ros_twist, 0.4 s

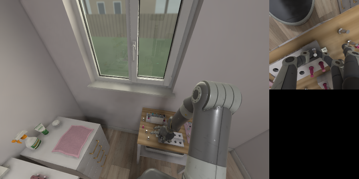R 457 82 40, 5 13 -99, 34 93 14, 7, tips 0 -15 175, 30 98 175, 0 15 178, -30 98 176. Base. Camera 21 187 891, 74 28 -62, 35 -94 0

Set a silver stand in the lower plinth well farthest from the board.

twist: {linear: {x: 0.000, y: 0.000, z: 0.000}, angular: {x: 0.00, y: 0.00, z: 0.00}}
gripper: {position: 0.018}
thumb: {thumb_x: 0.000, thumb_y: -0.028, thumb_z: 0.003}
index: {index_x: 0.000, index_y: 0.011, index_z: -0.006}
middle: {middle_x: 0.000, middle_y: 0.031, middle_z: 0.002}
ring: {ring_x: 0.000, ring_y: 0.011, ring_z: -0.006}
cmd_vel: {linear: {x: 0.000, y: 0.000}, angular: {z: 0.000}}
